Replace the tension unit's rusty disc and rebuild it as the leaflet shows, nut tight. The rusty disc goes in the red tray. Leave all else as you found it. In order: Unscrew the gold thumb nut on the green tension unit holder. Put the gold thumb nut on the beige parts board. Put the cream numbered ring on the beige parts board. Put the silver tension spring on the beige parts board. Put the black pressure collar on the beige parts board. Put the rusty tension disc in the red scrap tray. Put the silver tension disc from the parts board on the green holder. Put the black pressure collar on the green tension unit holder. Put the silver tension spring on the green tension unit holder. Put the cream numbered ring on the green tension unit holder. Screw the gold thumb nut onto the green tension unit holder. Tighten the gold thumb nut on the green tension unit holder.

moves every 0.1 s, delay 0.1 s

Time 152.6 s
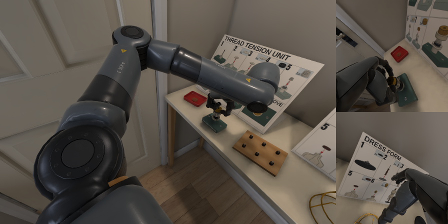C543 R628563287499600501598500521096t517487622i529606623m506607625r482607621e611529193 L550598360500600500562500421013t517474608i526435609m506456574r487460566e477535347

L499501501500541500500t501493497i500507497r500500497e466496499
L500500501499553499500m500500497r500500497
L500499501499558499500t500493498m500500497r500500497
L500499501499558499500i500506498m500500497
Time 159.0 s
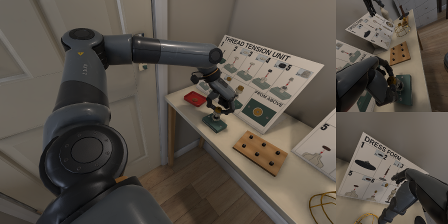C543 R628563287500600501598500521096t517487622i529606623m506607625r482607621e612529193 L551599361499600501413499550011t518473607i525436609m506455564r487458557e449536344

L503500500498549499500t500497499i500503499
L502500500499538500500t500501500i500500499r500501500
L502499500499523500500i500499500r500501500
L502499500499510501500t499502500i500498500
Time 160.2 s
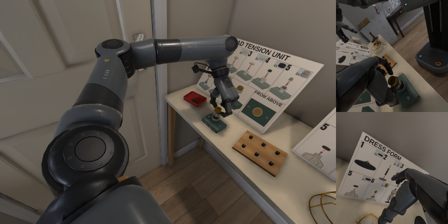C543 R628564287499600501598501521096t517487622i529606623m506607625r482607621e611529193 L552599361499600500447499585021t517479607i526428609m506456570r487459563e464543348

L498499501501448500500r500500503
L498500500500451500500m500500502
L499500500500455500500
L499500500501458500500
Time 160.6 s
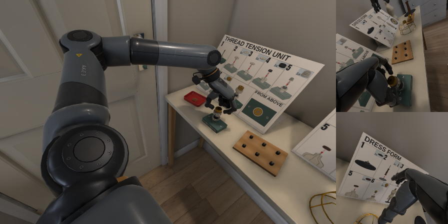C543 R628563287499600501598500521096t517487622i529606623m506607625r482607621e611529193 L551599362498600500403498526021t517479607i526428609m506456574r487460567e448536344

L499499499501461499500
L499499498501461499500
L499500499501461500500
L500500499501460500500
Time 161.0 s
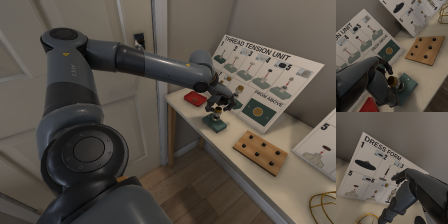C543 R628563287499600501598500521096t517487622i529606623m506607625r482607621e611529193 L550598362499600499406499467021t517479607i526428609m506456575r487460567e440535340

L499500499501457500500e510501505
L499500499501450500500t500497499i500503499m500500499r500500499
L499500500501444501500t500497500i500503500m500500501r500501500
L499500500501442501500t500498500i500502500m500501500r500501500
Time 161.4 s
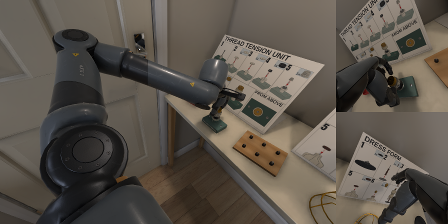C543 R628563287499600501598500521096t517487622i529606623m506607625r482607621e611529193 L550599361500600499450499413019t517478607i526429609m506456574r487460566e445536342

L499500499501443501500t500501501m500500501r500500501e550506513
L499500498501443502500t500501500i500501500
L500499498501446503500t500498499i500503499m500500498r500499499e553503505
L501499498501459502500t500497500i500503500m500499500r500499500
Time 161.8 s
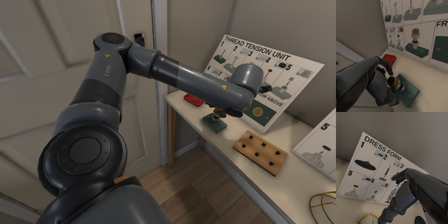C543 R628563287500600501598500521096t517487622i529606623m506607625r482607621e611529193 L549598361501600499533499406018t517478608i526431609m506456575r487460567e464539348

L500500498500474502500t500496500i500504500m500500501e525493498
L499500498500485502500t500496501i500504501m500500501r500500501
L499499499500496501500t500497500i500504500e507488497
L499500500499511500500t500502500i500501500e493488498
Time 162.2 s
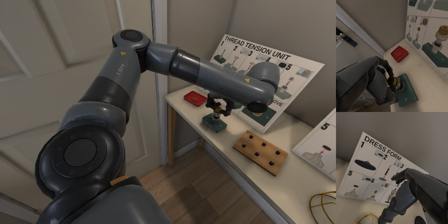C543 R628563287499600501598500521096t517487622i529606623m506607625r482607621e611529193 L549598360500600500564500423012t517474608i526435609m506456575r487459567e477537347

L499500501499527500500t500499499i500502499m500500499r500500499
L499500502499543499500t501496498i500504498m500500497r500500497
L500500501499554499500t501494498i500506497
L501500501500557499500m500500497r500500497
